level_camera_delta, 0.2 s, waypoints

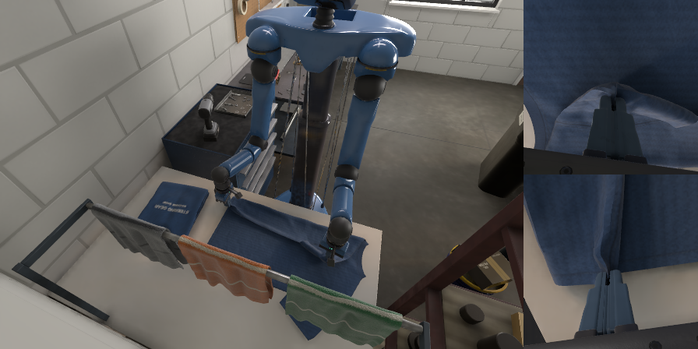R -189 1029 755, 2 100 6, -36 6 -93, 2. L 256 989 461, 2 100 3, -86 0 52, 3. Base. Camera 1902, -1 74 68, 100 2 0

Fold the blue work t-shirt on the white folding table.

R502493504492500503501 L505477512490500506499 B500500500
